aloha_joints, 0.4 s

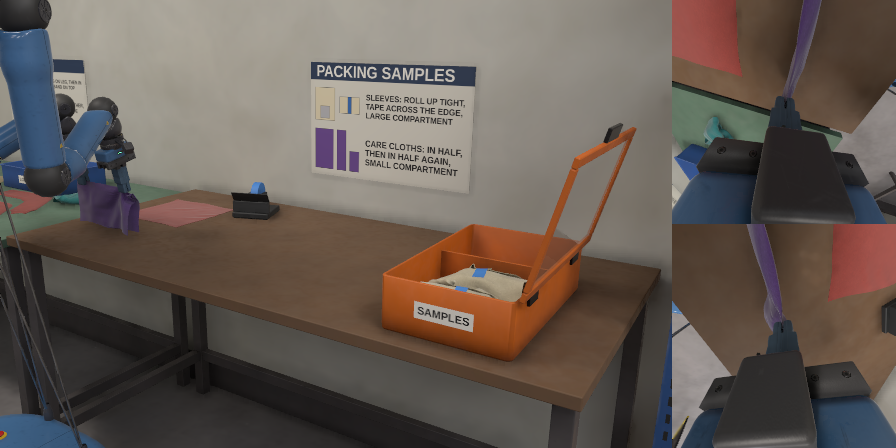R joints -26 -1 120 -6 -107 -66, 420 -75 146, 21 -1 -98, 98 0 21, 2. L joints -20 -3 122 -4 -106 -71, 422 109 146, 22 0 -98, -98 -1 -22, 2. Torso joints 766. Base. Camera -803 -1603 560, 80 53 -27, 55 -83 0
[-0.348, -0.060, 2.126, -0.075, -1.858, -1.243, 0.02, -0.453, -0.024, 2.088, -0.104, -1.871, -1.157, 0.02, 0.766, 0.000, 0.000, 0.000]

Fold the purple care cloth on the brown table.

[-0.324, 0.014, 2.030, -0.108, -1.748, -1.275, 0.00, -0.414, 0.053, 1.992, -0.132, -1.770, -1.200, 0.00, 0.766, 0.000, 0.000, 0.000]
